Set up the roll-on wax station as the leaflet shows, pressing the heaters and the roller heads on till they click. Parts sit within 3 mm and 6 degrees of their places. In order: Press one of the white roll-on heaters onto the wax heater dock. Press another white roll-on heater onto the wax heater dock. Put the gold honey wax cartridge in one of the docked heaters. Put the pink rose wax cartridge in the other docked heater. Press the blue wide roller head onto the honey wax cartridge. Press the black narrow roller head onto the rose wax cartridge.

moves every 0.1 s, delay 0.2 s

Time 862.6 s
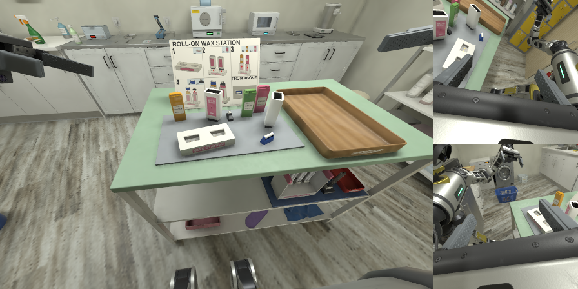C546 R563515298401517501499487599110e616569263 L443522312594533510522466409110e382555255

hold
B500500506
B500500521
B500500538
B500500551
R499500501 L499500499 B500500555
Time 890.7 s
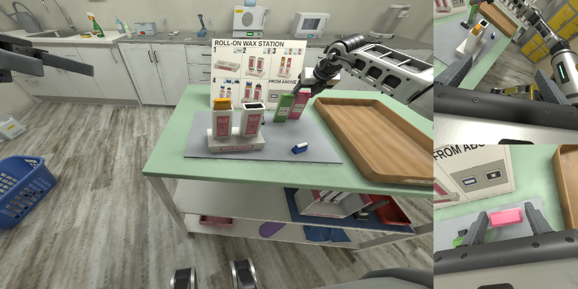C546 R589573391504585553600500492064e607536293 L443522312594533510522466409110e383554255

R500500500
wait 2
R500488500
R500473500500499500500
R499458500
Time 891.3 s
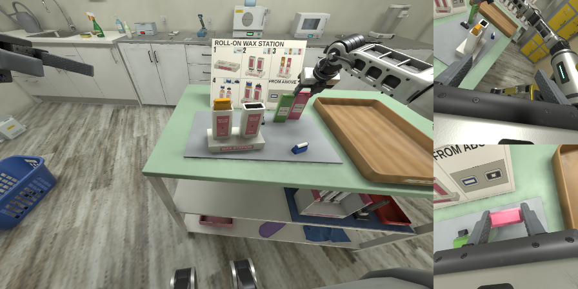C546 R589573391505585553600500492051e607536293 L443522312594533510522466409110e382554255

R499451500500498500500
R498447499500497500500
R493448496500497500500
R483454489500497500500
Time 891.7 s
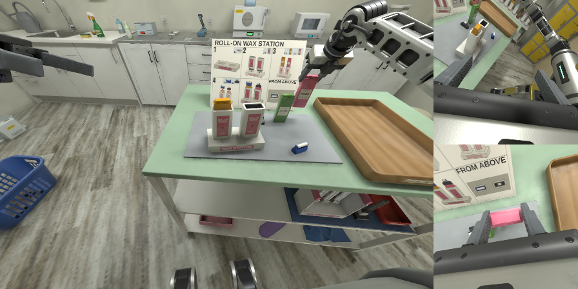C546 R589554391503585553600500494051e606530295 L443522312594533510522466409110e382554255

R471462482500497500500
R463474476501497500500
R458484473500497500500e503492496
R456490471499497500500
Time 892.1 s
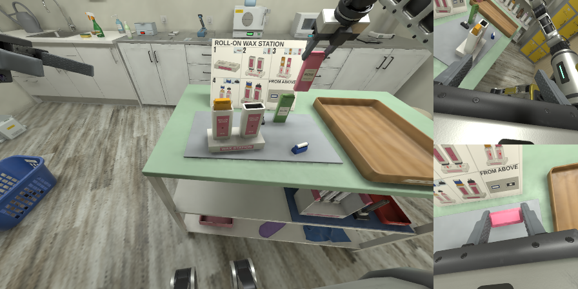C546 R579536385501585553600500499051e603522296 L443522312594533510522466409110e383554255

R455491471499497500500
R455491471500497500500
R455490471500497500500
R454490471
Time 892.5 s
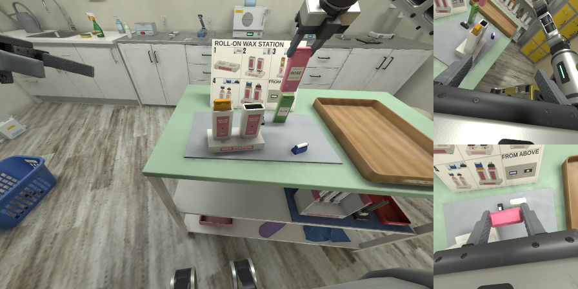C546 R561532372499585553600499503051e604520295 L443523312594533510522466409110e383555255

R454491472500498501500
R456495472500497501500
R460500474499497500500
R471508481499497500500
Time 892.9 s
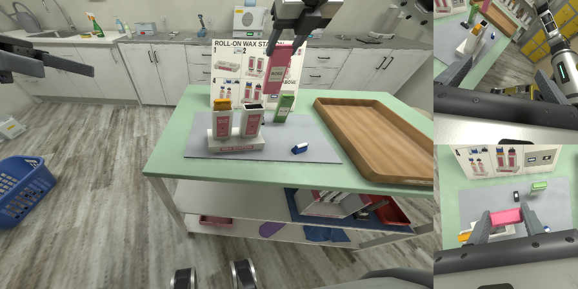C546 R541528360497584553600500507051e599517299 L443523312594533510522466409110e383555255

R483514490500497500500
R494511496
hold
hold
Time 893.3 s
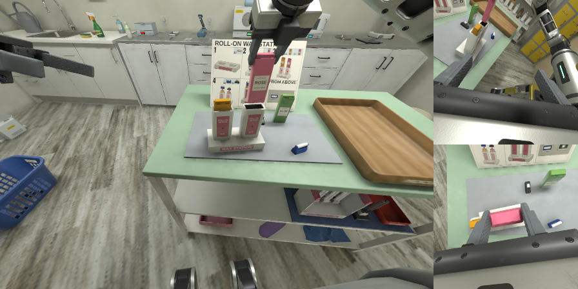C546 R530532353495585553599500511051e594516302 L443523312594533510522466409110e382555255

hold
R500504500
R500508500
R500511500
R500512500
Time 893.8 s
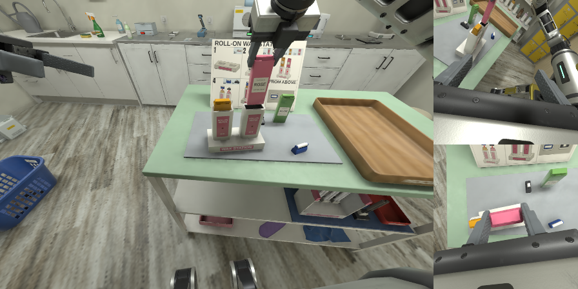C546 R530532353494585553599500511051e594517302 L443523312594533510522466409110e383555255

R500518499
R500524500
R500530500
R500534500
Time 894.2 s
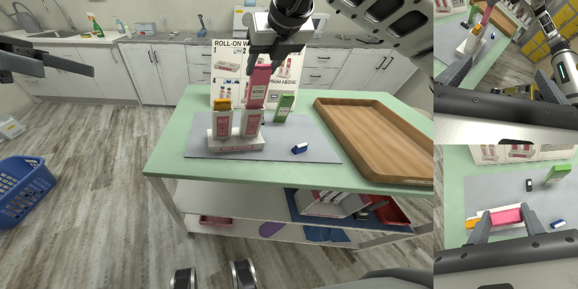C546 R530538353494585553599500511051e596520301 L443523312594533510522466409110e383555255

R500535500e506512497
R501532500
R500523500
R500515500
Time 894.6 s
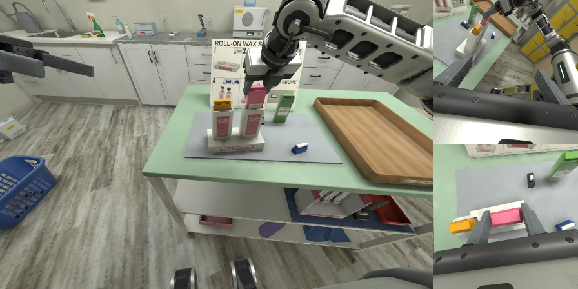C546 R530553353495585553599500511051e598526300 L443522312594533510522466409110e382555255

R500507499
hold
hold
R500500500499500500500
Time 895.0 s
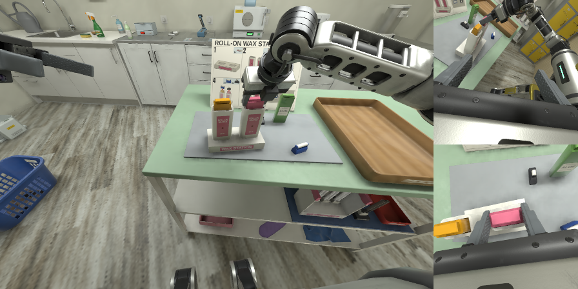C546 R530560353495585553599500511051e600529300 L443522312594533510522466409110e383554255

hold
hold
R500501500500500500515
R500500500
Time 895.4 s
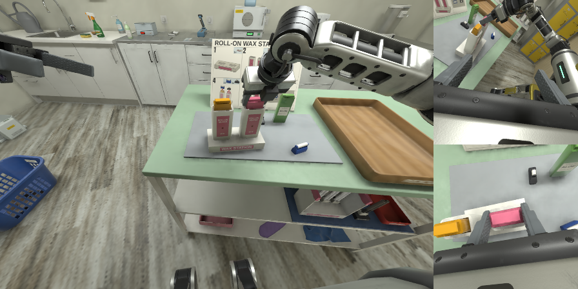C546 R530560353495585553599500511051e599529300 L443522312594533510522466409110e383554255

hold
hold
R500498500
R500488498
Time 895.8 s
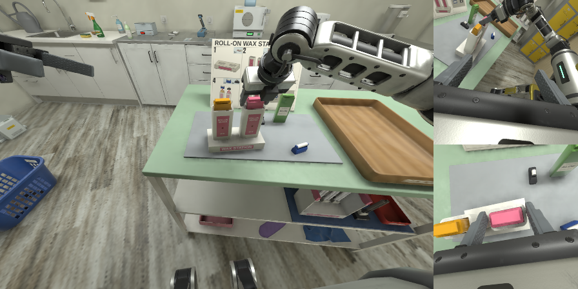C546 R530560353495585553599500511066e599529300 L443522312594533510522466409110e383554255

R501478495
R505471490500497500503
R511473485500495500504
R521494479500494500500
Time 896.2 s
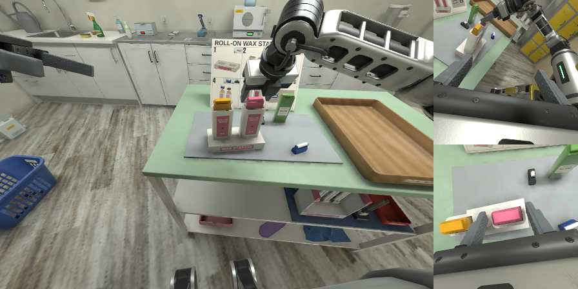C546 R531555352494585553599500511066e599527300 L443522312594533510522466409110e383554255

R529518475500495500500
R533531476499495500500
R534534479499494500504
R536535483500494500500
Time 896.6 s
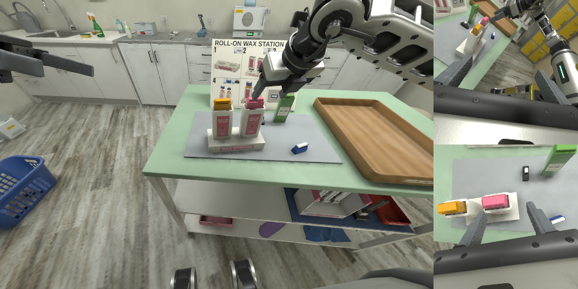C546 R537550345491585553598500518070e609527292 L443522312594533510522466409110e383554255

R538534488500495500500
R539534493500495500500
R539534497500495500503
R539532500500496500500
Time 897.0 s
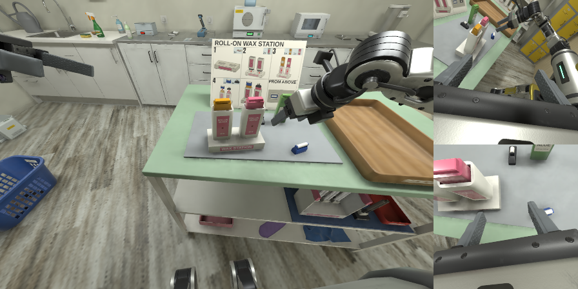C546 R554567336486585551596500527074e623533272 L443522312594533510522466409110e382555255

R538529502500496500500
R530523503500496500500
R521516502
R511508501500499500500
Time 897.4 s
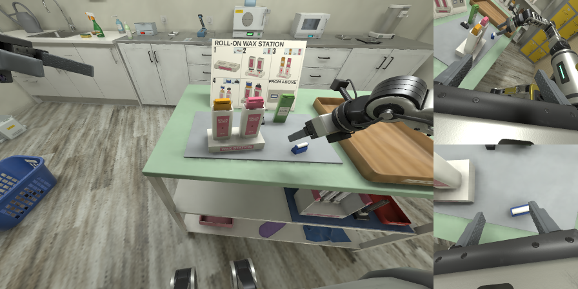C546 R571581336482585550594500533077e630532255 L443522312594533510522466409110e382555255

hold
hold
R499500500
hold
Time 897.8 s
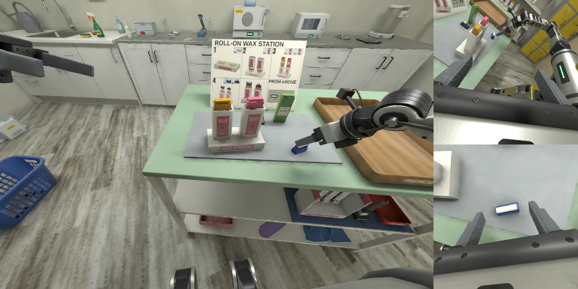C546 R577585336481585550593500536077e630531251 L443522312594533510522466409110e382554255

hold
R499508502
R498517505499500500500
R498523506
R498524506
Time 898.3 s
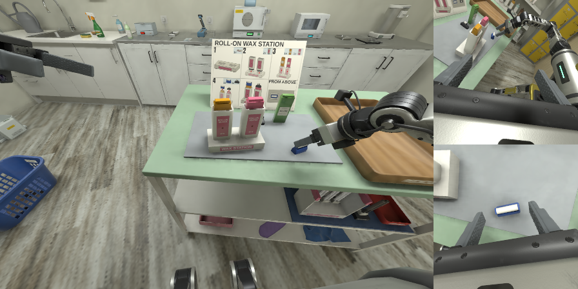C546 R577588337481585550593500536077e630532252 L443522312594533510522466409110e383554255

R498520505
R499515503
R500509501
hold
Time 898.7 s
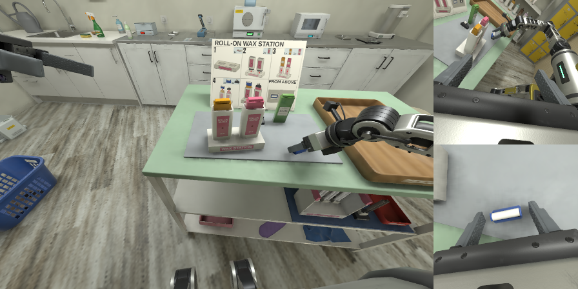C546 R576597339481585549593500536077e629534256 L443522312594533510522466409110e382554255

hold
R500500500500501500487
hold
hold
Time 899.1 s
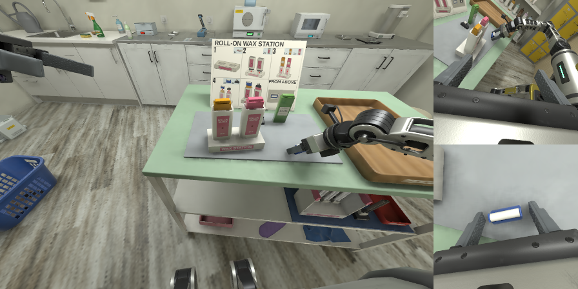C546 R576598339481585549593500536077e629535257 L443522312594533510522466409110e383554255

hold
R500500500500499500477
hold
R500501501500500500500
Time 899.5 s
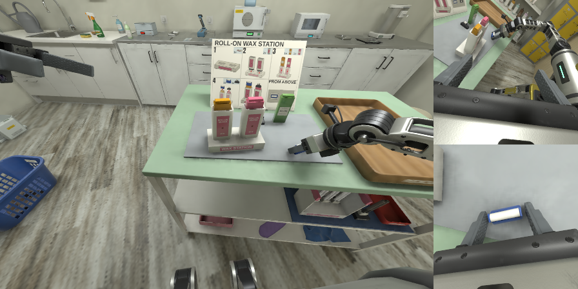C546 R576598339481585549594500535052e629535257 L443522312594533510522466409110e383554255

hold
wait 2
R500488500
R498475500500501500500
R490465498500503500500
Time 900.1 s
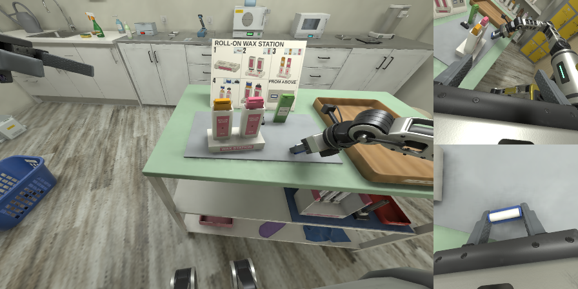C546 R576598340481585549594500535051e629535257 L443522312594533510522466409110e383554255

R480461497500504500500
R470463496500504500500
R461468496500503500500e491500529
R457471495500503500500e488497536
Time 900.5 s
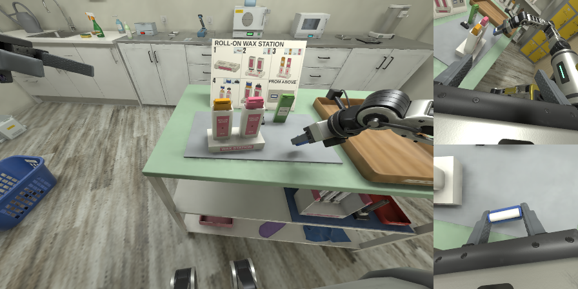C546 R571585339483585550595500532051e629534258 L443522312594533510522466409110e382555255

R456472496500503500500e483498540
R456472498500503500500e478498544
R456472500500504500500
R457472504500504500500
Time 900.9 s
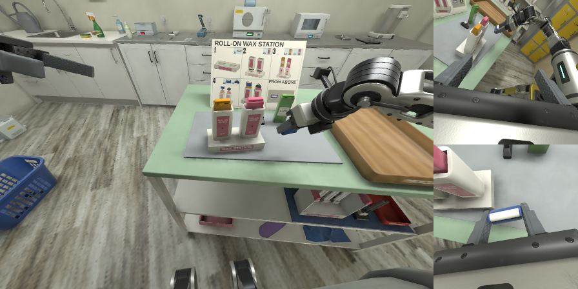C546 R554571337486585551596500527051e623533272 L443522312594533510522466409110e383555255

R457472507500503500500
R457472510500503500500
R458472513500504500500
R459472515500504500500
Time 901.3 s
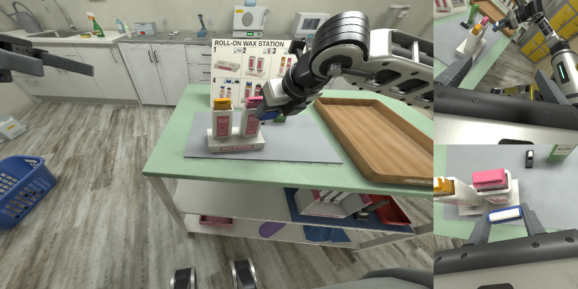C546 R535559338488585552598500522051e609530292 L443522312594533510522466409110e383554255

R459474517500503500500
R459482518501504501500
R462493517501504501500
R475506511501503500500
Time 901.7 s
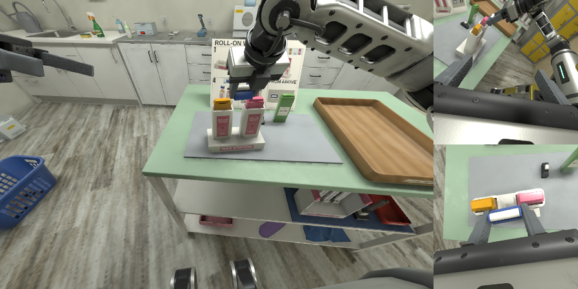C546 R517547344492585551599500516051e589523305 L443522312594533510522466409110e383554255

R490515505501502500500e492502503
R498513502
hold
R500501500499500500500
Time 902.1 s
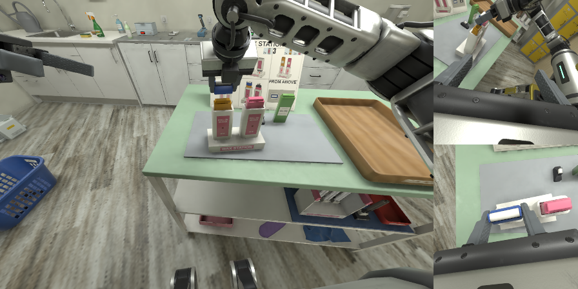C546 R506548349494585553599500511051e578521310 L443522312594533510522466409110e383554255

hold
hold
R500503499
R500506499501501500500
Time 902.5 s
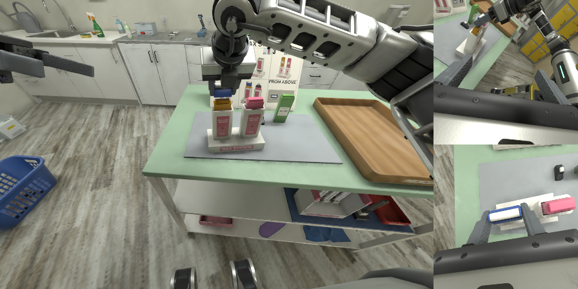C546 R506550349494585552599500511051e578522310 L443522312594533510522466409110e383555255

R500508499
R500508500
R500509500
R500509500
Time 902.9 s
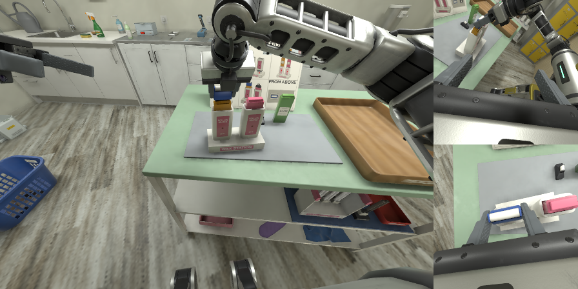C546 R505552349495585553599500510051e578523310 L443522312594533510522466409110e383555255

R500511499498500499500
R501515499497500499500
R501517500496500499500
R501518499
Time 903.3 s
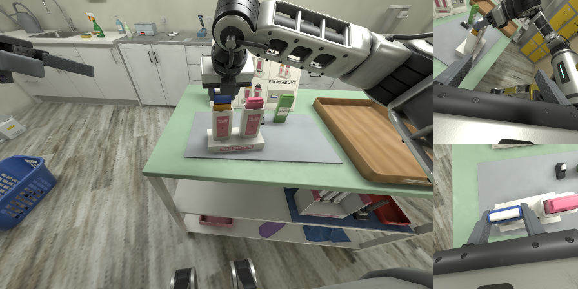C546 R505554349495584554600500510051e578524310 L443522312594533510522466409110e382555255

R500515499
R500514500
R500509500497500499500
R500505500499500500500
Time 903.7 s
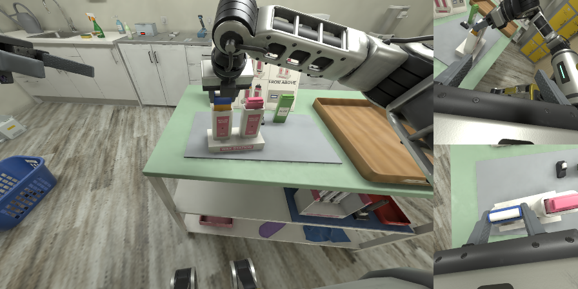C546 R505555349495584553600500510051e578525310 L443523312594533510522466409110e382555256

R500502500
R500501500
hold
R500501500
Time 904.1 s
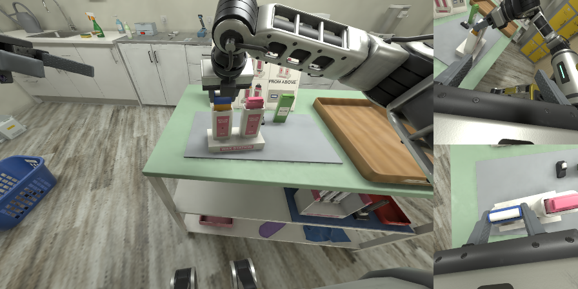C546 R505555349495585553600500510051e578524310 L443522312594533510522466409110e382555255

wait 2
R500500500500500500515
R500498500
R500489498
R501477496
